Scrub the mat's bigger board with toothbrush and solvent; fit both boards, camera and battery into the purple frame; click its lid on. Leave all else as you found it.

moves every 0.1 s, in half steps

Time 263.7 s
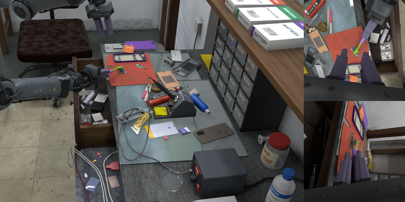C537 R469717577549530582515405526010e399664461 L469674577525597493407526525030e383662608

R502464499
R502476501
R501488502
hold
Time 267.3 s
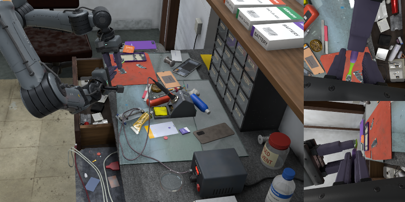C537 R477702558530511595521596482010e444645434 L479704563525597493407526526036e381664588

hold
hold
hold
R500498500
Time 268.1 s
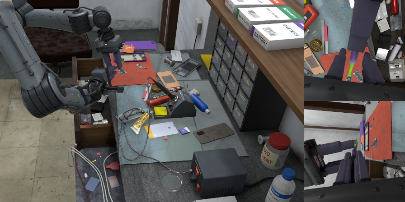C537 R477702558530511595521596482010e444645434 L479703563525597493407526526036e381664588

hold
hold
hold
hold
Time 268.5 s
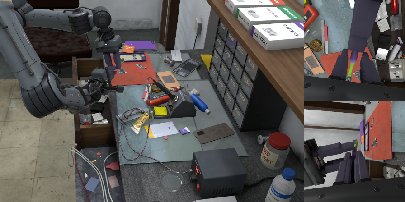C537 R477702558530511595521596482010e444645434 L479703563525597493407526526020e381664588

hold
hold
hold
hold
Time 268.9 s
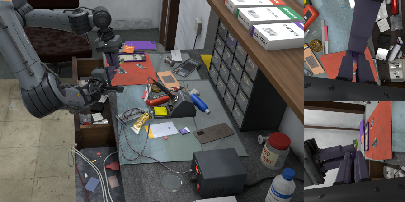C537 R477702558530511595521596482010e444645434 L479703563525597493407526526013e381664588

hold
R500500500498500501521
hold
L499500498500500500500
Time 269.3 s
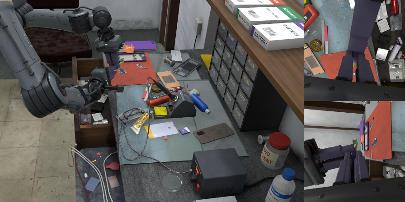C537 R477702558530512595521596481015e445645434 L479703563525597492407526526013e381664588

L500500500
hold
hold
R498498492e505494496
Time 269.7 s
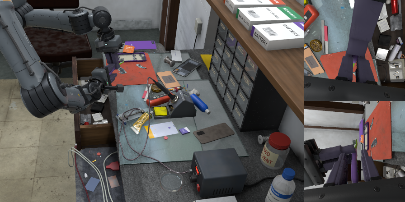C537 R477702558530512595521596481031e445645434 L479703563525597493407526526013e381664588

R494496481
R488494460
R480492437
R474488418 L505510503503500503500
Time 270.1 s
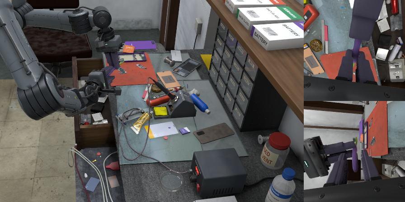C537 R474701549530512595521596481031e444641427 L479703563525597493407526526013e381664588

R476486409 L514526513509498508500
R483484407 L528544523514498513500
R488486408 L539564534520498517500
R492490421 L540572536523498521500
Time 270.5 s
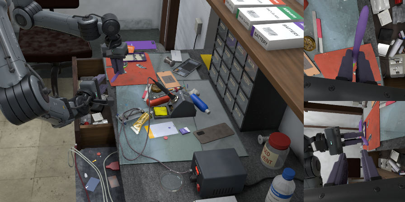C537 R470698529530513595521596481031e439632412 L484713568515599503405514527013e391663590

R495492445 L534568532520498519500
R498494471 L526556524514498513500
L514542513508500506500
L504530505
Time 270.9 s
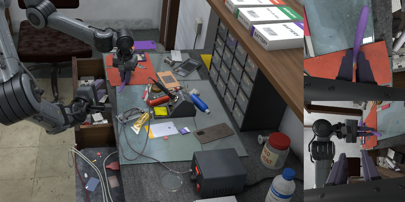C537 R470696521530512595521596481031e437628407 L490726573504599514404500527013e403660588

L501518502
L498510501
hold
hold
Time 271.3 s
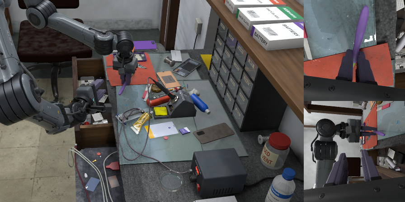C537 R470696521530512595521596481031e437628407 L490728573505599516404500527013e403660587

hold
L500500500500500500500
hold
hold
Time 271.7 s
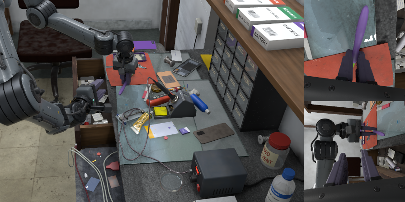C537 R469696521530512595521596481031e437628407 L490728573505599516404500527013e404660587

hold
L500500500500500500538
hold
hold
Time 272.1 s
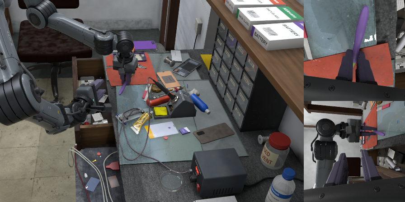C537 R469696521530512595521596481031e437628407 L490728573505599516404500527013e404660587

hold
hold
hold
hold
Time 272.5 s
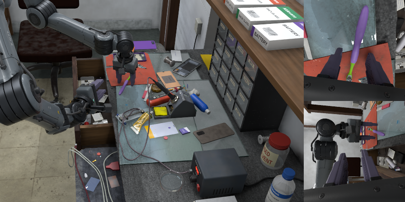C537 R470696521530512595521596481031e437628407 L490728573505599516404500527051e404660587

hold
hold
L498496501498498501500
L497492505496496501500
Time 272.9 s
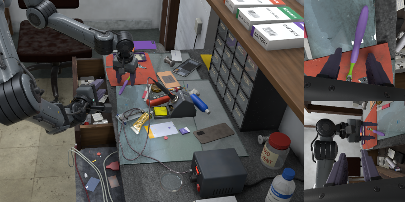C537 R470696521530512595521596481031e437628407 L490728573505599515403500526051e403660587

L495484518496484499500
L491476534494468500500
L487478549490450501500
R500500500 L485488563487436499500
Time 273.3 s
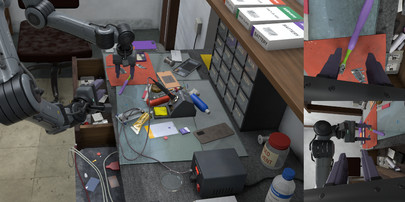C537 R469696521530512595521596481031e437628407 L488724580502599511400501503051e401661589

L482496566487432498500
L483500563487434499500
L487502549490448501500
L492500531494468500500
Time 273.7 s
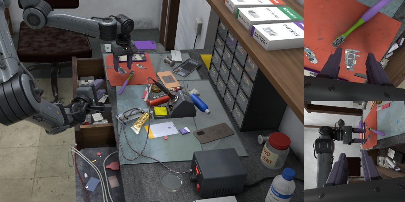C537 R469696521530512595521596481031e437628407 L484723594500600501410500456051e400661587

L496500516498484499500
L497502505500494500500
L500500500
hold
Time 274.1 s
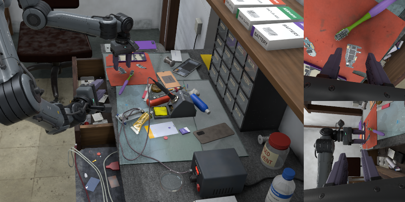C537 R469696521530512595521596481031e437628407 L484723595500600500414500450051e399661587

hold
hold
hold
hold
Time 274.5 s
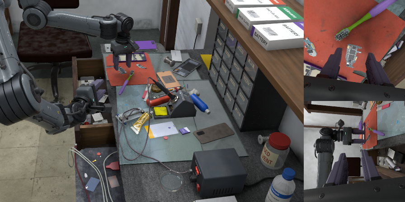C537 R469696521530512595521596481031e437628407 L484723595500600500413500450051e399661587

hold
L500506500500500500493
L500514500
L500524500
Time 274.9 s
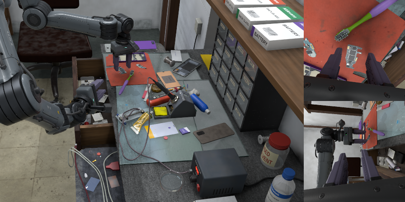C537 R469696521530512595521596481031e437628407 L484725596500600500414500450051e400661586

L500530500
L500524500
L500516500
L500508500
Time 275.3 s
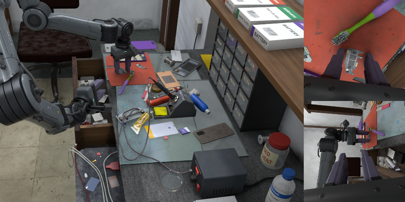C537 R469696521530512595521596481031e437628407 L484729596500600500414500450043e400661583

hold
hold
L500508500500502500487
hold
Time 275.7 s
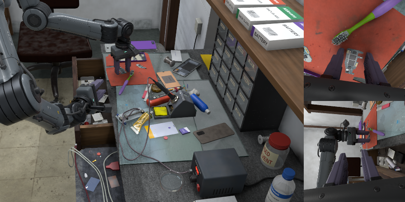C537 R469696521530512595521596481031e437628407 L484729596500600500414500450043e400661583

hold
hold
L498508499
hold
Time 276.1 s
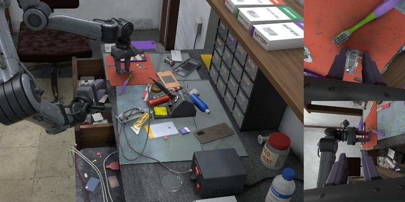C537 R469696521530512595521596481031e437628407 L484729596500600500413500450034e400661583

L498504499500500500495
L498496499
L505484509500502500500
L516472527500508500500
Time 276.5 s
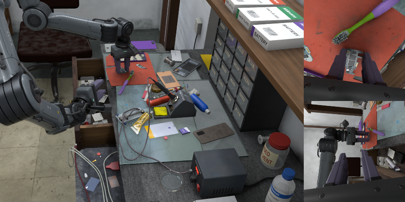C537 R469696521530512595521596481031e437628407 L484728596500600500413500451034e400661584

L532474551500514500500
L545486575500518500500
L552496585500522500500
L555500588500524500500
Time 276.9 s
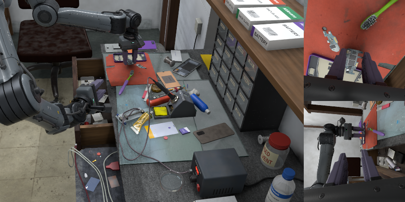C537 R469696521530512595521596481031e437628407 L493724611500600500407499463034e410658590

L548502580500522500500
L536508560499516498500
L520512534499510498500
L508510512
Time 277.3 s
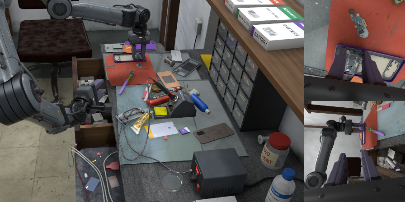C537 R470696521530512595521596481031e437628407 L501726624500600499403499475034e420652594

L503506503
L500504500502500499500
hold
hold
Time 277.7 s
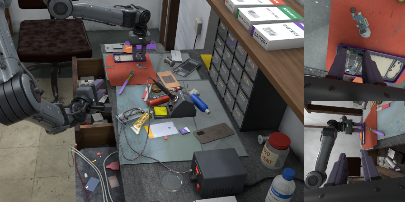C537 R469696521530512595521596481031e437628407 L502727625500600500403500476034e420652594

hold
hold
L500502500498502501500
L499506498
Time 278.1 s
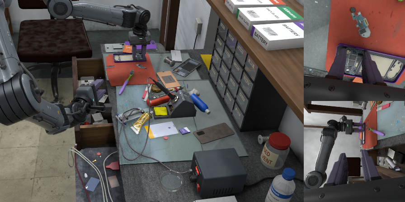C537 R469696521530512595521596481031e437628407 L501727625500600499403500476034e421652595

L499506498498502501500
L500506500498502501500
hold
hold
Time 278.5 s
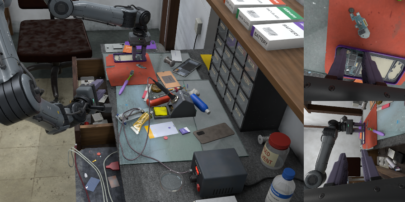C537 R469696521530512595521596481031e437628407 L501728625499600498403499477034e421652594

L499500502
L499498502
hold
L500502500
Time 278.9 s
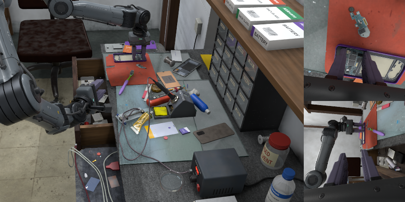C537 R469696521530512595521596481031e437628407 L501728625500600498403499477034e421652595

hold
L500502500
hold
hold
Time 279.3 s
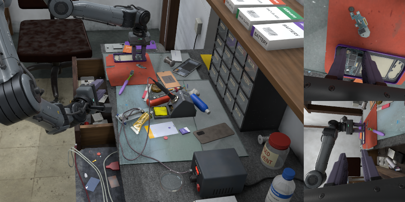C537 R469696521530512595521596481031e437628407 L501728625500600498403499477034e421652595

L500500500
L501498498
hold
L500502500
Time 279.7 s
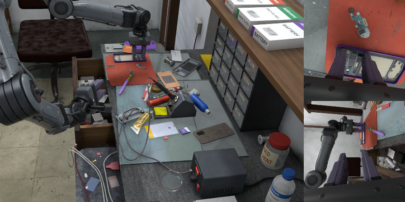C537 R469696521530512595521596481031e437628407 L501728625499600498403499477034e421652594

hold
L500502500
hold
hold
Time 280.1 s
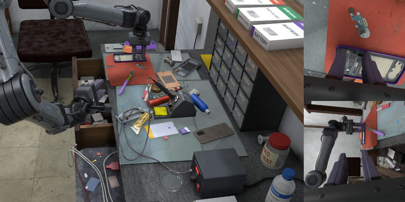C537 R469696521530512595521596481031e437628407 L501728625500600498403499477034e421652594

L500502500500500500510
L500502500500500500507
hold
hold
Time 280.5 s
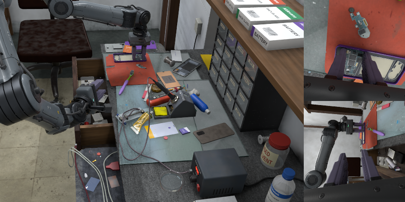C537 R469696521530512595521596481031e437628407 L501728625500600498403499477042e421652594

hold
hold
L498498501
L500492500
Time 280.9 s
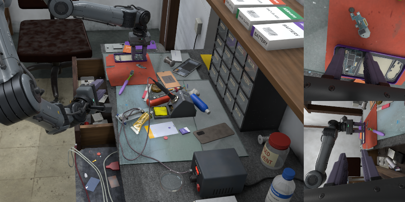C537 R469696521530512595521596481031e437628407 L501728625500600498403499477041e421652594

L500486500
L500482500
L500486500
hold
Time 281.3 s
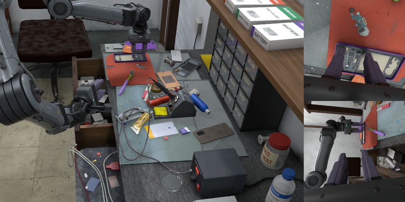C537 R469696521530512595521596481031e437628407 L501725625500600498403499477041e420652595

hold
hold
L501496496500496500497
L501490489500488500500
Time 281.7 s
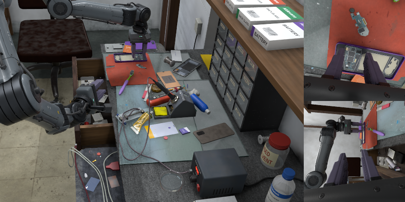C537 R469696521530512595521596481031e437628407 L501724624500600498403499476041e420652595

L503488474500468500500
L505490461500450500500
L505496453502442499500
L505504453502440501500
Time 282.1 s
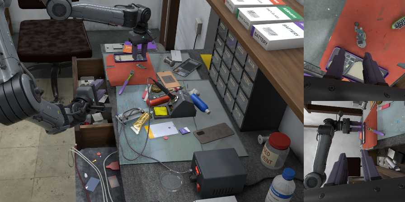C537 R470696521530512595521596481031e437628407 L502722617501600499416500446038e421652590

L504506463502454501500
L504502478502472499500
L502502491500486500500
hold
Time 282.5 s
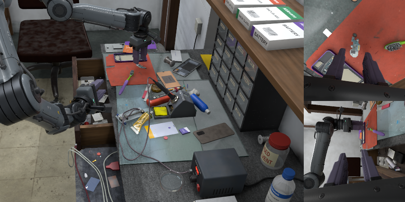C537 R469696521530512595521596481031e437628407 L503723611500600500432500426038e423651587

L500500500
hold
L500500500500500500493
L500506500
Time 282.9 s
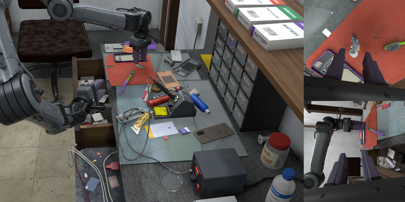C537 R469696521530512595521596481031e437628407 L503723611500600500432500426038e423651587

L500512500
L500520500
L500526500
L500522500
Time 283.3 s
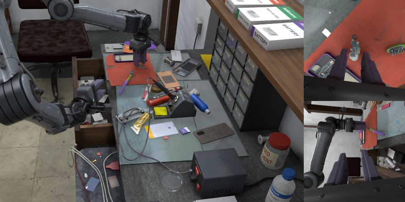C537 R469696521530512595521596481031e437628407 L503727611500600500433500426031e424650585

L500516500
hold
hold
L499502498500500500488
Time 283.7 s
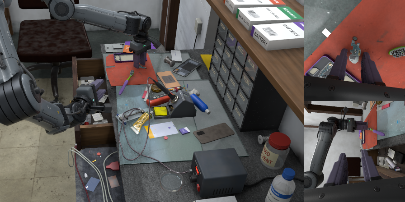C537 R469696521530512595521596481031e437628407 L503729611500600500433500426031e425650585

hold
hold
hold
hold
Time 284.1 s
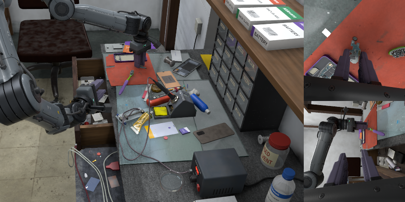C537 R469696521530512595521596481031e437628407 L503729611500600500433500426021e425650585

hold
hold
L498496501500500500496
L496486501500502500500
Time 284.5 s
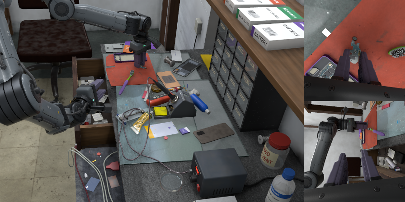C537 R469696521530512595521596481031e437628407 L503729611500600500432500426021e424650585

L484476511500512500500
L467474522500528500500
L442482536501546502500
L421490544501560502500
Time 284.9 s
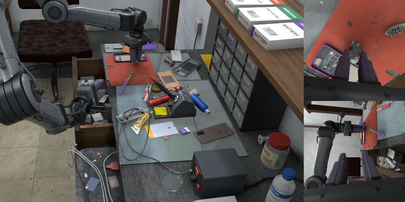C537 R470696521530512595521596481031e437628407 L496724615500600500419500442021e415656589

L414496548500566500500
L418500547500564500500
L438506537500550500500
L459510524500534500500
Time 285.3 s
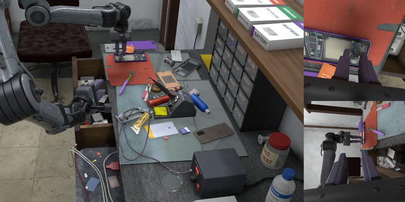C537 R469696521530512595521596481031e437628407 L479724625500600500401500483021e397662593

L481510512500518500500
L495508504
L500504500
hold
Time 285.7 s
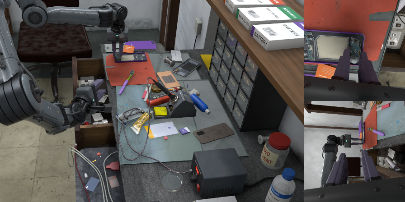C537 R470696521530512595521596481031e437628407 L476725626500600500400500491021e395662593

hold
L500502500
L500504500
L500506500499500502500
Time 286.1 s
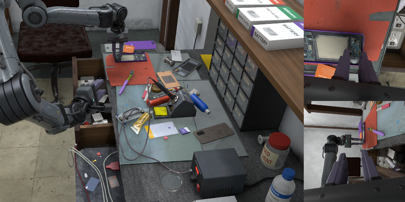C537 R469696521530512595521596481031e437628407 L476726626500600500400500491021e395662592

L500508500
L502506499
L499504498
hold
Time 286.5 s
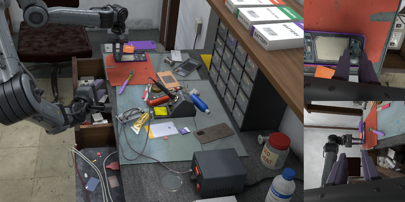C537 R469696521530512595521596481031e437628407 L476727626499600500400499491021e396662592

hold
L500500500
hold
L500500500500500500510
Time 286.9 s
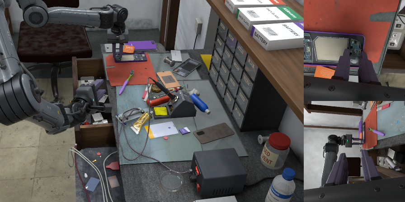C537 R469696521530512595521596481031e437628407 L476727626499600500400499491021e396662592

L500500500500500500507
hold
hold
hold
